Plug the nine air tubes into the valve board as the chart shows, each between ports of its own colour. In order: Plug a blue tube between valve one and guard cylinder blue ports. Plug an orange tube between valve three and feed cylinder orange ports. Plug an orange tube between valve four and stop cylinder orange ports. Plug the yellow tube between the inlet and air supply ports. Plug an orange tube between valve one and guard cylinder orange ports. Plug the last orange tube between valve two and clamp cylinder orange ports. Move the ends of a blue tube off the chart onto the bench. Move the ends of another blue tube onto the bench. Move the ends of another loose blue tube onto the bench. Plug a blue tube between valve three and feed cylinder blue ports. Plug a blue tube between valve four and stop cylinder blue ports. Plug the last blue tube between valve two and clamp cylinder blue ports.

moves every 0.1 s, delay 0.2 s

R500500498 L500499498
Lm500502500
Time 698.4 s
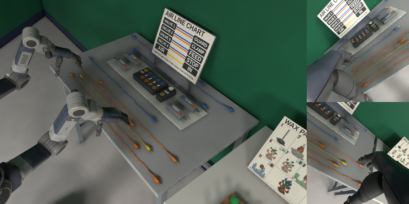C545 R456715430500600500583500556096t515488623i521606624m504606625r487607622l472604602e396727419 L398706513500600500417500444096t515512623i521394624m504394625r487393622l472396602e333717511

Li498500500m500519499r500511501l500502501
R499499499 Li496500500m500544485r500542494l502524507
L499499499i495500500m501556462r502564467l506554496
Lm502542456r503552448l507562468
Li498500500m502519468r502524453l504539454
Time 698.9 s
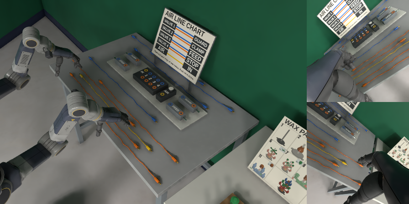C545 R456715430500600500583500556096t515488623i521606624m504606625r487607622l472604602e396727419 L398706513500600500417500444081t515512623i517394624m504438610r488436614l474422609e333717511

Ll502512462
Lm501501494r500500493
Lm500500495r500500498
Rm500498500 Lr500500498l500500498
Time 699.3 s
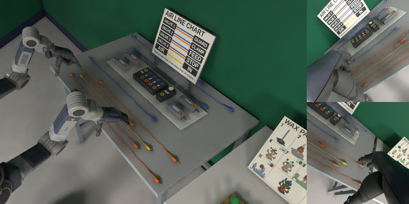C545 R456715430500600500583500556096t515488623i521606624m504606625r487607622l472604602e396727419 L398706513500600500417500444072t515512623i516395624m506457578r490460568l479461562e333717511

Ri498500500m500481499r500489501l500498501
Ri496500500m500456485r500458494l502476507
Ri495500500m502444462r502436467l506446496
Rm502458456r503448447l507438468
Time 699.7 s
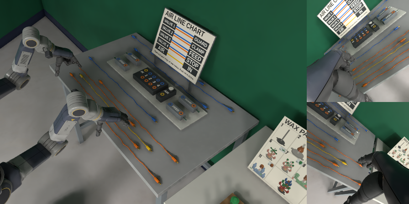C545 R456715430500600500583500556092t515488623i519606624m504585623r487591622l472598605e396727419 L398706513500600500417500444072t515512623i516395624m506457574r490460566l478461560e333717511

Ri498500500m502481468r502475456l504461454
Rl502488462
Rm500499494
Rm500500495r500501495l501501494
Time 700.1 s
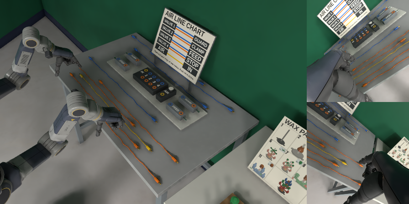C545 R456715430500600500583500556071t515488623i516604624m506544580r490539572l478538570e396727419 L398706513500600500417500444072t515512623i516395624m506457574r490460566l478461560e333717511

Rl500500498 B502501500
B506503500
B513506501
B520508501
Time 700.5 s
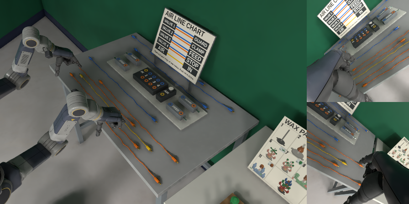C545 R456715430500600500583500556072t515488623i516605624m506543574r490540567l479539560e396727420 L398706513500600500417500444072t515512623i516395624m506457574r490460566l478461560e333717511

B526511501
B531514502
B536516502
B540518502
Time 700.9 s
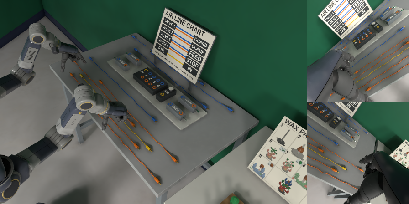C545 R462715440500600500582500557072t515488623i516605624m506543574r490540566l478539560e401727427 L404706522500600500418500443072t515512623i516395624m506457574r490460566l478461560e338717518

B545520503
B549522503
B551523503
B553523503
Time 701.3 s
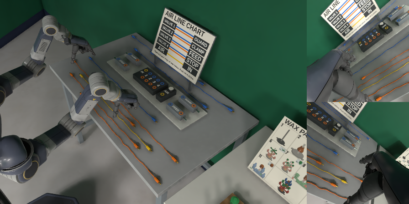C545 R473715461500600500582500557072t515488623i516605624m506543574r490540566l478539560e414727450 L414706543500600500418500443072t515512623i516395624m506457574r490460566l478461560e350717540

L499499498 B555524503
B556525503
B556525503
B555524503
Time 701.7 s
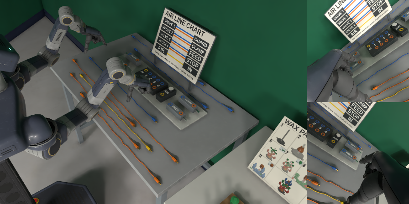C545 R487715485500600500581500558072t515488623i516605624m506543574r490540566l478539560e427727473 L427706566500600500419500442072t515512623i516395624m506457574r490460566l478461560e362717563

B553524503
B551523503
B548521503
B545519503
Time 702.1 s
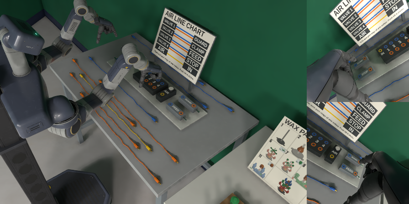C545 R498715506500600500581500559072t515488623i516605624m506543574r490540566l478539560e437727491 L438706587500600500419500441072t515512623i516395624m506457574r490460566l478461560e371717580

B541518503
B536516502
B530514501
R499499497 B525511501
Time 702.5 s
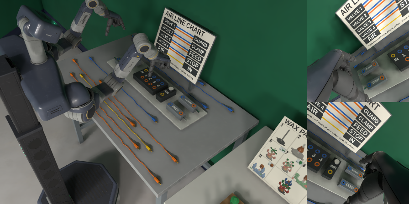C545 R508715526500600500580500560072t515488623i516605624m506543574r490540566l478539560e448727511 L447706606500600500420500441072t515512623i516395624m506457574r490460566l478461560e381717600

B519508501
B512506501
B506503501
hold
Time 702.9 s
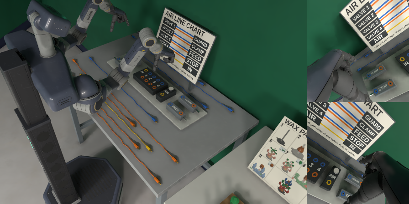C545 R514715536500600500580500560072t515488623i516605624m506543574r490540566l478539560e454727523 L453706617500600500420500440072t515512623i516395624m506457574r490460566l478461560e388717612

hold
hold
hold
hold
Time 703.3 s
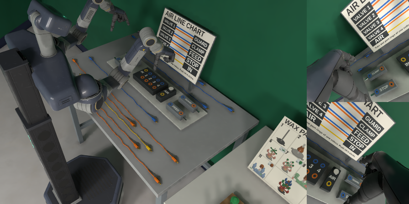C545 R514715536500600500580500560072t515488623i516605624m506543574r490540566l478539560e455727524 L452706616500600500420500440072t515512623i516395624m506457574r490460566l478461560e388717612

hold
hold
hold
R500498498 L500497498
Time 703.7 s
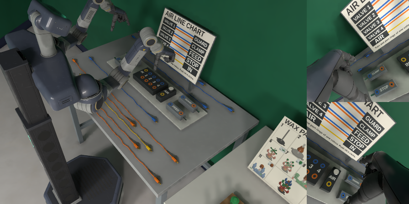C545 R514715537500600500580500560072t515488623i516605624m506543574r490540566l478539560e455727524 L453706617500600500420500440072t515512623i516395624m506457574r490460566l478461560e388717612

R500494499e500494500 L500493499e501494500
R500488499e500488500 L500488499e500488500
R499482498e501483500 L499482498e500483500
R499477498e502479500 L499477498e502479500
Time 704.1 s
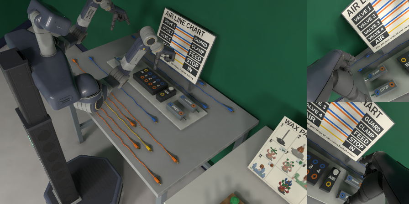C545 R514712537500600500580500560072t515488623i516605624m506543574r490540566l478539560e455725524 L453703617500600500420500440072t515512623i516395624m506457574r490460566l478461560e388714612

R500475498e502477500 L500476498e502478500
R500477498e501478500 L500477498e501478500
R500480499e500480500 L500479498e501480500
R499480499e500481500 L499480499e501481500
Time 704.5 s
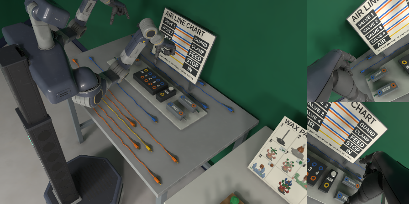C545 R514702537500600500580500560072t515488623i516605624m506543574r490540566l478539560e455715524 L453693617500600500420500440072t515512623i516395624m506457574r490460566l478461560e388705612

R499481499e500482500 L499481499e500482500
R499482498e500482500 L499482498e500482500
R500483498e500483499 L500482498e500483500
R500480498e501480500 L500479498e501480500
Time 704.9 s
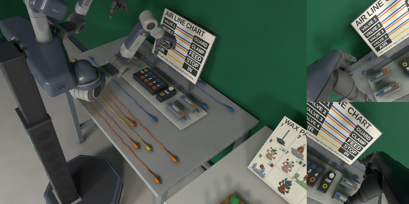C545 R514693537500600500580500560072t515488623i516605624m506543574r490540566l478539560e455706524 L452685617500600500420500440072t515512623i516395624m506457574r490460566l478461560e388696612

R500481498e500482500 L500481498e501482500
R499482498e500482500 L500482498e501483500
R499483499e500483499 L499482499e501483500
R500481499e501482499 L499480499e501481500
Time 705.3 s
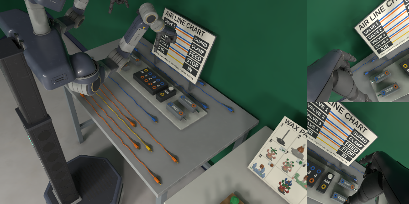C545 R514685537500600500580500560072t515488623i516605624m506543574r490540566l478539560e455698524 L453676617500600500420500440072t515512623i516395624m506457574r490460566l478461560e388688612

R500480498e501481500 L500480498e501480500
R500482498e500482500 L500482498e500482500
R499482498e500482500 L499482498e500483500
R499482498e500483499 L499482498e501483500
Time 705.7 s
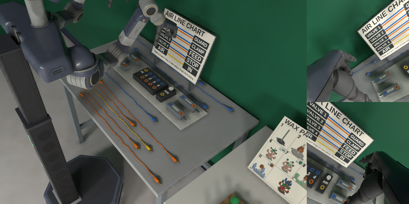C545 R514678537500600500580500560072t515488623i516605624m506543574r490540566l478539560e455692524 L453669617500600500420500440072t515512623i516395624m506457574r490460566l478461560e388682612

R499485498e499485499 L500485498e500485499
R500491498e498490499 L500490498e499490499
hold
hold
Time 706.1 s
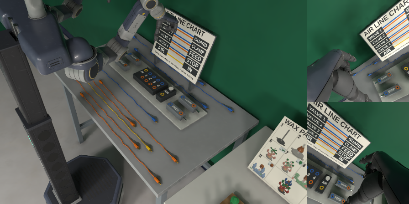C545 R514671537500600500580500560072t515488623i516605624m506543574r490540566l478539560e455684524 L453662617500600500420500440072t515512623i516395624m506457574r490460566l478461560e388674612

hold
hold
hold
hold
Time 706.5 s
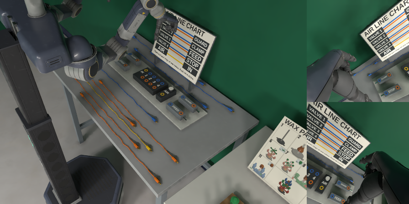C545 R514671537500600500580500560072t515488623i516605624m506543574r490540566l478539560e454684524 L453662617500600500420500440072t515512623i516395624m506457574r490460566l478461560e388673612

L501499498
L503501499500501498500
L506503500500501496500e505511496
L509505501500501495500e508516494
L512508502500502494500e508520492
L514510503500502492500e510524489
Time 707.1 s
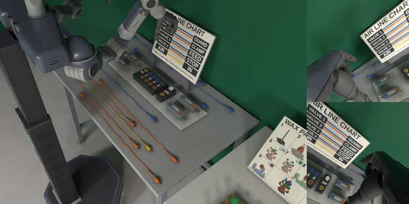C545 R514671537500600500580500560072t515488623i516605624m506543574r490540566l478539560e454683524 L454663617503600499419502441072t515512623i516395624m506457574r490460566l478461560e389676611

L515512504501501491500e510529486
L515516506501500491500e509530484
L515519508501499491500e508533481
L513523510502498491500e509535476
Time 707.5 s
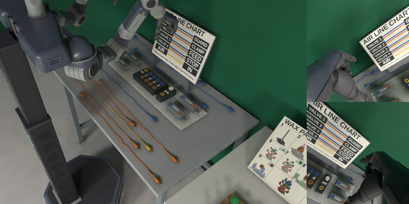C545 R514671537500600500580500560072t515488623i516605624m506543574r490540566l478539560e454683524 L461668619514599499419511443072t515512623i516394624m506457574r490460566l478461560e393686606

L510528511503497492500e507537472
L507533512503496494500e505537468
L502538513504495495500e502537465
L497544514505493498500e498536462
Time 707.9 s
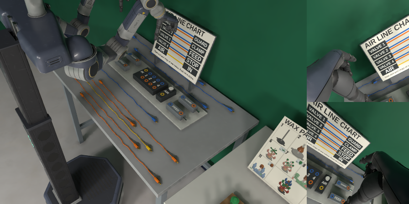C545 R514671537500600500580500560072t515488623i516605624m506543574r490540566l478539560e454683524 L467678624527596501422523441072t515512623i516394624m506457574r490460566l478461560e396701596

L490549514506492501500e495534460
L483552513507492504500e491532458
L476556511508491507500e487529458
L469556509510492510500e483525457
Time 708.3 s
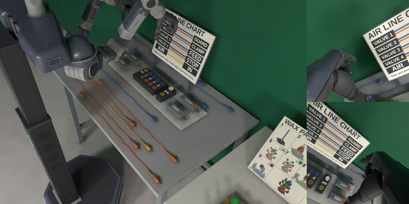C545 R514671537500600500580500560072t515488623i516605624m506543574r490540566l478539560e454683524 L467698631530595511429529436072t515512623i516394624m506457574r490460566l478461560e395717580

L462555507511493513500e480521458
L457553505511494516500e477517461
L453549503511495518500e475514464
L449542502512496519500e474510466
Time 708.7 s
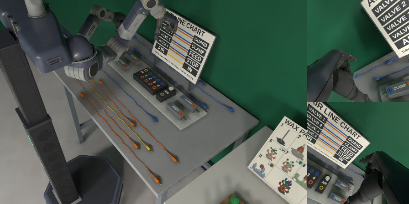C545 R514671537500600500580500560072t515488623i516605624m506543574r490540566l478539560e454683524 L453723637514595527433529432072t515512623i516394624m506457574r490460566l478461560e387729561

L448536502512498520500e473507469
L449530501511500521500e474504474
L450524501511501521500
L453518501511501520500
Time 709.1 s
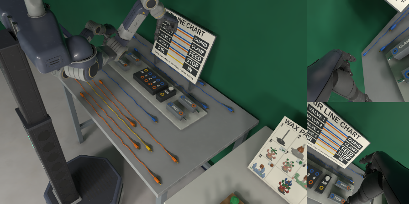C545 R514671537500600500580500560072t515488623i516605624m506543574r490540566l478539560e454683524 L430742640485588544429522433072t515512623i516394624m506457574r490460566l478461560e374734545

L459512501509502519500
L465508500508502517500
L471506500507502515500
L477504500505502512500e487498493
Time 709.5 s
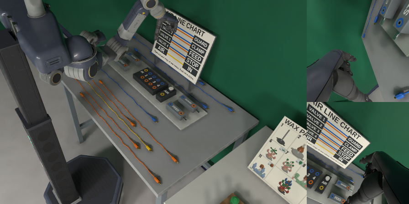C545 R514671537500600500580500560072t515488623i516605624m506543574r490540566l478539560e455683524 L406750642460570560422508438072t515512623i516394624m506457574r490460566l478461560e361734534

L484501499503502508500
L492500499502502504500
L496500499501500502500
hold
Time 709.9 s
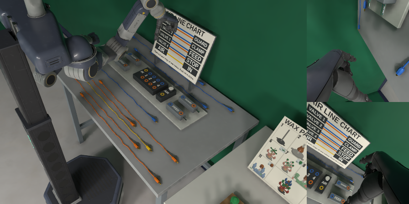C545 R514671537500600500580500560072t515488623i516605624m506543574r490540566l478539560e455683524 L398752643452559565419501441072t515512623i516394624m506457574r490460566l478461560e357733532

L500499499
hold
Rt500503501i500497501 Lt500497501i500503501
R498503498499501498500t500511501i499489501 L499500499t500489501i500511501
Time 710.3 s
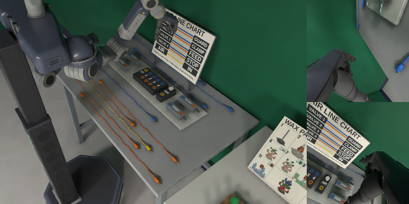C545 R514671537500600500580500560072t515488623i516605624m506543574r490540566l478539560e455683524 L397752643451557566419500441072t515512623i516394624m506457574r490460566l478461560e356733532

R497509496497502496500t500511501e490510499 L499501499t500489501i500511501
R496517494494503493500t500512500i500487500e479518499 L499503499t500488500i500513500
R495524492491504490500t500511500i500488500e469523498 L500505498t500489500i500513500
R494528491489504488500t500513500i500487500e464529494 L500506498t500487500i500514500
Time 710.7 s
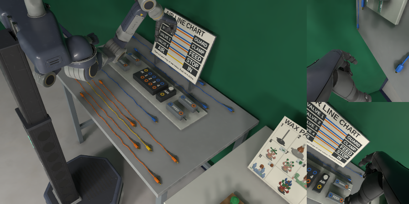C545 R513675535506600495582498558054t515500624i515593625m506543574r490540566l478539560e450688523 L397753643451557566420500441054t515500624i516407625m506457574r490460566l478461560e356733532

R493529490489505487500t500514500i500487500e467535486 L499506499t500486500i500513500
R494530489489506486500t500512500i500488500e475540477 L499506499t500488500i500512500
R495531489488505487500t500510500i500488500e481542470 L500505499t500490500i500511500
R495532490488505487500t500509500i500495500 L501505498t500491500i500504500
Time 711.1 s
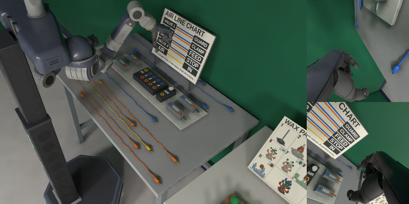C545 R511687532521596479585493553033t515513624i515579625m506543574r490540566l478539560e438698521 L396755643451557566420500441032t515487624i516422625m506457574r490460566l478461560e356733532

R495532490489505487500t500507500i500496500 L500506498t500493500i500504500
R494531490489505487500t500501499i500496499 L499506499t500495499i500508499l501500499
R494531490489505487500t501512497i502483496m500500498r500500497l501500498 L500506499t500499500i499502500l501500500
R495533490490505488500t500502500i500497500m500501500r500500499l501500500 L500506499t500493499i500506499l501500499
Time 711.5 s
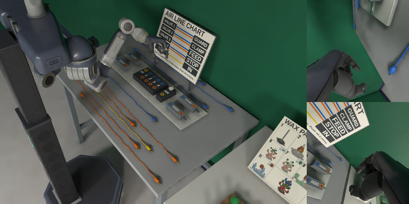C545 R510700527537584460586485548019t515523624i515571625m506543574r490540566l478539560e430717505 L396758643451557566420500441018t515477624i516430625m506457574r490460566l478461560e355733531

R495535489490504491500t501513498i501490498m500500499r500500498l500500499 L500506499t501481495i502516495m500500497r500500497l500500498
R495539487491501495500t500496501i499508502m500500502r500500501l500500501 L500506498t500498500i500502500m500499500r500499500l500499500
R494543485493498500500t499496501m500500501 L500505498t500506501i499494501m500500501r500500501l500500501
R494546483495497504500 L499506499i498488503
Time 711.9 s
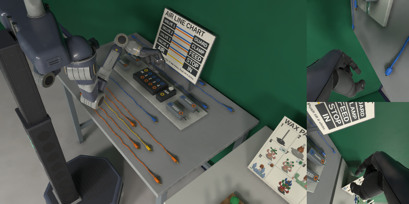C545 R508715522546570445586479546006t516532623i516561624m506544573r490540565l479539559e427728487 L396761643451557566420500441000t516465622i517442623m506457572r490460564l479461558e355732531

R494547482496496506500 L499506499
R494548482496495507500t500499500 L500505499
R494548482496495507500 L500506499
R494548482495495506500 L500506499
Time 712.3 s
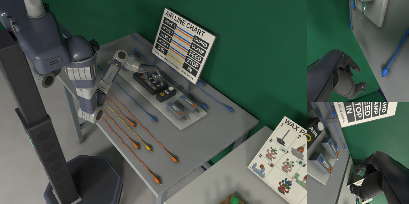C545 R505739514545568442584489553016t515525624i515568625m506544574r490540566l479539559e427734465 L396764643451557566420500441015t515475624i515432625m506457574r490460566l479461560e355732531

R493547482494496504500 L500506499
R493544482493497501500 L499506499500500499500
R493540482492499498500 L499505499
R494530486493500496500 L499504499
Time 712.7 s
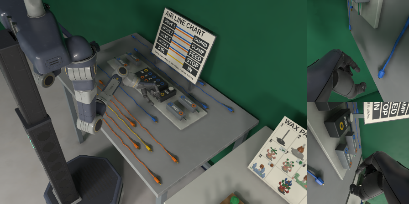C545 R502759506545565439581499559016t515525624i515568625m506544574r490540566l479539559e428734450 L397768643452558566420500441016t515475624i515432625m506457574r490460566l479461560e355732531

R496519491495500496500
R498509495 L499501499
hold
R499500499
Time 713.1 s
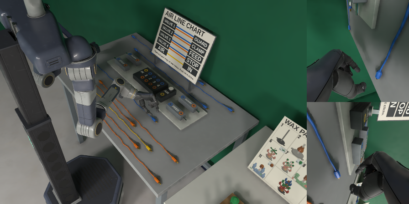C545 R500769502548557434581500559016t515525624i515568625m506544574r490540566l479539559e429733447 L396769643452558566419500441016t515475624i515432625m506457574r490460566l479461560e355732531

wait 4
R499499499 L499499499
hold
R499499499
hold
hold
R499506500 L499505499
R499513501500499500500 L499512498
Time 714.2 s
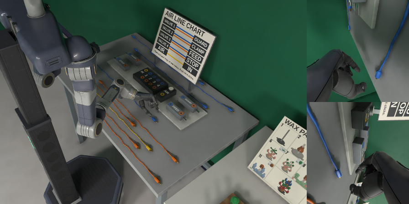C545 R500769502548558434581500559016t515525624i515568625m506544574r490540566l479539559e429733446 L396769642452558566419500441016t515475624i515432625m506457574r490460566l479461560e355732531

R499519501 L499518498
R499522501 L499522498501500501500
R499520501 L499519499
R499515501500499500500 L499514499
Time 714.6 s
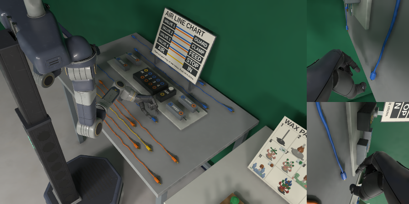C545 R500775502548557434581500559016t515525624i515568625m506544574r490540566l479539559e429733447 L396775642451558566420500441016t515475624i515432625m506457574r490460566l479461560e355732531

R499510499 L499509499
R499506499 L499505499
hold
hold
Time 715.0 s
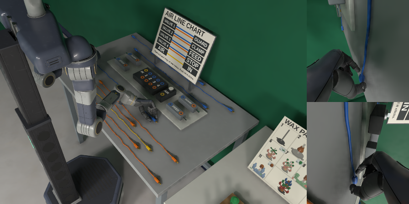C545 R500781503549557434580500560016t515525624i515568625m506544574r490540566l479539559e429734448 L396781642451557566419500441016t515475624i515432625m506457574r490460566l479461560e356733531

L500500499
hold
Rt501503500i500497500 Lt500496500i500504500
Rt501511500i501489500 Lt500489500i501511500
Rt502514497i502487497m500500499r500500499l500500499 Lt501490498i501510498m500500499r500500499l500500499
Rt504528490i505472489m500500497r500500497l501500497 Lt502481494i503519493m500500497r500500497l501500497
